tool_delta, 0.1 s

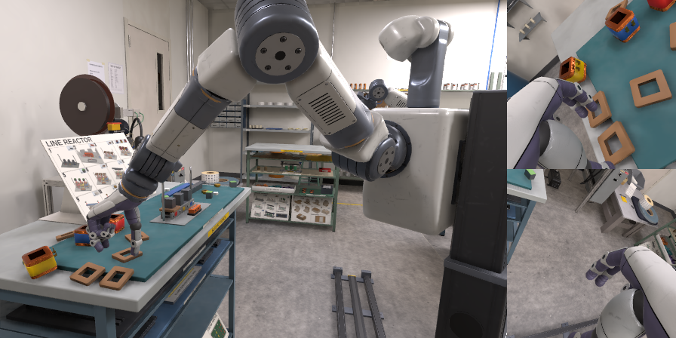R 402 98 1328, 0 100 1, -66 0 75, 66, tips 15 6 125, 24 87 126, 6 87 126, -9 40 66, -21 39 60. L -278 282 624, -1 100 0, 96 1 -28, 64, tips 15 -8 124, 24 -86 125, 6 -86 126, -9 -40 66, -22 -39 59. Base. Camera 1223, 0 18 98, 100 -2 0

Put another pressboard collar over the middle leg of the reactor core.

R501500500t500500500i500501500m500500500r500500500l499500499 L498499503496501461499t500500500i500500500m500500500r500500500l500500500 B500500500
